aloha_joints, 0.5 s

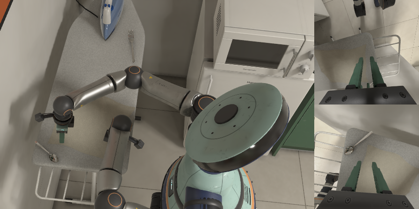R joints 89 28 -82 71 -101 92 33, 575 -184 949, 15 -4 -99, 16 -99 6, 33. L joints 109 -6 -97 89 -81 79 -95, 373 -119 986, 18 -7 -98, 17 99 -4, 20. Torso joints 321. Camera 236 572 2326, -1 -57 -82, -99 -8 7
[1.910, -0.106, -1.686, 1.555, -1.420, 1.374, -1.657, 0.26, 1.549, 0.488, -1.437, 1.237, -1.758, 1.598, 0.573, 0.42, 0.321]

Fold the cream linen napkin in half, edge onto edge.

[1.817, -0.162, -1.774, 1.515, -1.522, 1.288, -1.641, 0.26, 1.523, 0.364, -1.446, 0.990, -1.832, 1.512, 0.791, 0.26, 0.322]
